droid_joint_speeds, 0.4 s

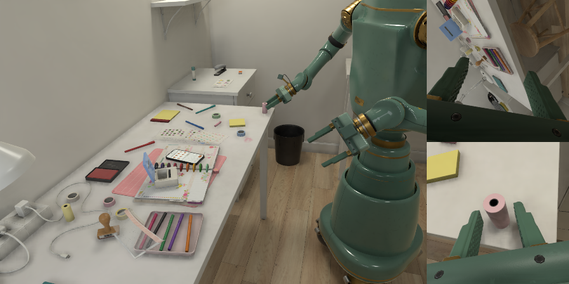R joints -26 60 -15 112 -25 -37 -76, 391 -420 781, 84 -9 -54, -10 -99 0, 41. L joints -13 42 4 133 43 -58 78, 446 310 916, 81 -17 -55, -24 77 -60, 72. Torso joints 328. Base. Camera 815 1062 1382, -8 -88 -46, -99 12 -7

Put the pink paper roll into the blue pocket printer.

[0.10, -0.03, -0.06, -0.06, 0.02, 0.02, -0.04, 0.63, 0.00, 0.00, 0.00, 0.00, 0.00, 0.00, 0.00, 0.35, 0.000, 0.000, 0.000, 0.000]
